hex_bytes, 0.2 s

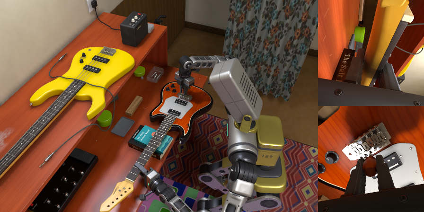R 108 1261 1289, -3 100 -6, 68 -2 -73, 17. L -140 1283 800, -68 2 73, 3 -100 5, 22. Base. Camera 1368, -2 73 68, 100 3 0

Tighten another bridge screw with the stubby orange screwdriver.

7FD7FC8038197EEDB2E8F800800800800800800FFF800800800
